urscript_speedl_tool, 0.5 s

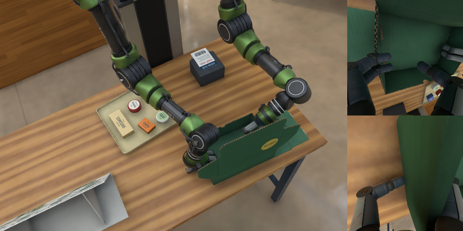R 3 1141 481, 25 96 11, 88 -27 38, 6, tips 0 -8 127, 12 15 130, -12 15 130. L 193 1065 564, -31 94 -14, -86 -35 -38, 47, tips 0 32 130, 12 -34 132, -12 -31 132. Base. Camera 1141, -9 84 53, 99 10 0

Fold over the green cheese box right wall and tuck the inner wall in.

speedl(in_tool([0.001, -0.005, 0.015, 0.00, 0.00, 0.00]), a=5) # right
rq_move(242) # right
set_thumb([0.000, -0.002, 0.001]) # right
set_index([0.000, 0.004, 0.002]) # right
set_middle([0.000, 0.002, 0.002]) # right
speedl(in_tool([-0.001, 0.000, -0.001, 0.00, 0.00, 0.00]), a=5) # left
rq_move(163) # left
set_thumb([0.000, 0.000, 0.000]) # left
set_index([0.000, 0.007, -0.004]) # left
set_middle([0.000, 0.003, -0.001]) # left
set_base([0.000, 0.000, 0.000])
